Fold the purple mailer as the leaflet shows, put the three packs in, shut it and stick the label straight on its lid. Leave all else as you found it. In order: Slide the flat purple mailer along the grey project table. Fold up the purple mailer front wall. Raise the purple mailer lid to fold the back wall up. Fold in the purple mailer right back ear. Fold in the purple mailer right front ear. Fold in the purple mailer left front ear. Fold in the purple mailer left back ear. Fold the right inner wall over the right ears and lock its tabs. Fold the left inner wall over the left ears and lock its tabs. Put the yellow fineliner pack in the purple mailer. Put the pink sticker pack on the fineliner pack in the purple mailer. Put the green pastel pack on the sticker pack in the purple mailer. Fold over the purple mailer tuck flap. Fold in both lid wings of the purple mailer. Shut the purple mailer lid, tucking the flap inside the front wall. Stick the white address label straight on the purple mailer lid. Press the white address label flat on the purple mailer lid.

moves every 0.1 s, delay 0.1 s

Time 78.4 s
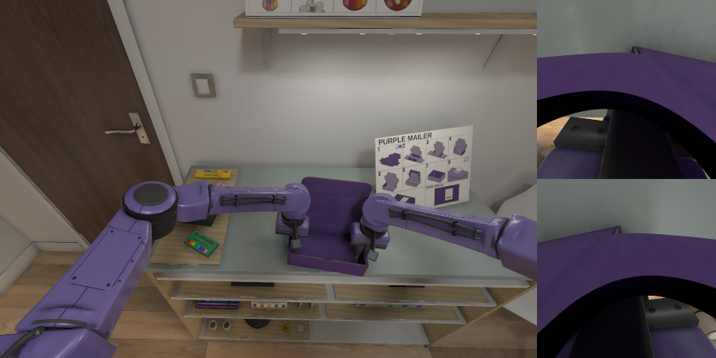C540 R572661344502600500599498483013e603566278 L518661353501600500599500483014e444582322 E514541

L499504499499500501490
R500500500499500499511 L499500499499500501510
hold
hold
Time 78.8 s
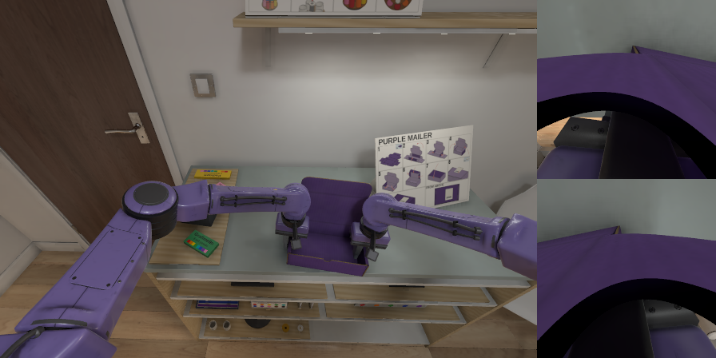C540 R572661343502600500599498483024e603565277 L518661352500600500599500483024e444582321 E514541

R500499499500500500500
R500497499 L500495500
R500484500e504495495 L500483500
R500469500500500501500 L500468500
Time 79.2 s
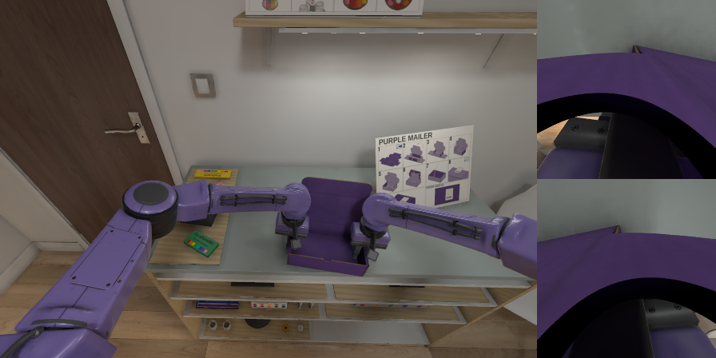C540 R572660343502600499599497483024e603565277 L518660352500600500599500483024e444581321 E514541

R500457501500500502500 L500457500500500499500
R499453500501500505500 L500454499500500497500e488478499
R499462499502500510500 L499463500499500492500e480488499
R500475499502500515486 L500475500498500487486e471500498
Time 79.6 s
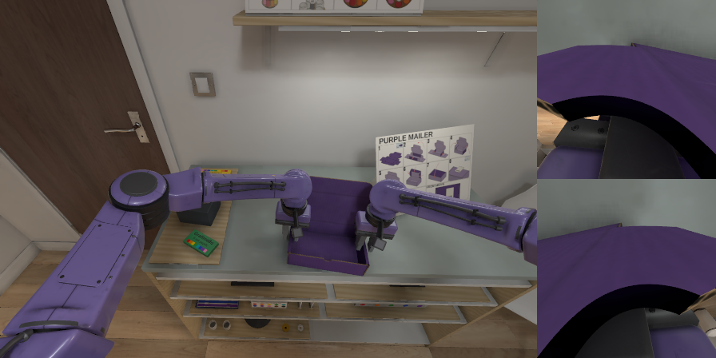C540 R572647343499600500599501483024e605559274 L518647352502600500599498483024e442575321 E514541

R500488500502500513500 L500488501497500488500e477506499
R500497501501500509480 L500497501498500492487e485505499
R499504501 L501504500
R498509500 L502509499
